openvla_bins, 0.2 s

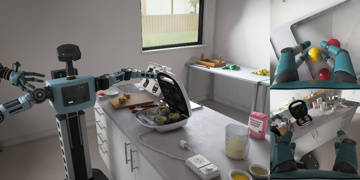R -530 -33 1161, 93 33 18, -1 50 -87, 112, tips 19 -66 131, 19 66 131, -19 66 131, -19 -66 131. L 346 52 1973, 57 79 24, -1 30 -95, 23, tips 19 21 129, 19 -19 129, -19 -26 131, -19 26 131. Base. Camera 700, -5 -95 -30

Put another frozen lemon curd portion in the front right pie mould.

128 128 128 128 128 128 255 128 128 128 128 128 128 128 128 128 128 128 128 124 106 120 129 127 128 75 128 133 129 128 120 130 128 119 130 128 138 130 128 128 128
